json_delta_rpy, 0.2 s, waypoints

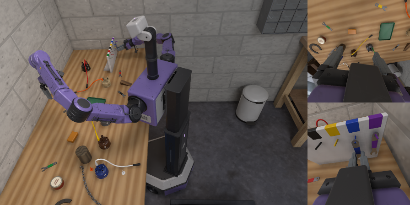R 666 -504 93, 82 39 -42, 43 -90 0, 14. L 485 329 381, 0 0 -100, 0 -100 0, 94. Base. Camera -421 834 1186, 34 -59 -74, -89 -45 -6

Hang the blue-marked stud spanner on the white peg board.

{"right": {"position": {"x": 11.8, "y": 4.7, "z": -2.2}, "rotation": {"roll": 0.0, "pitch": 0.0, "yaw": -0.1}, "grip": 0.10}, "left": {"position": {"x": 0.2, "y": 0.3, "z": -0.2}}}
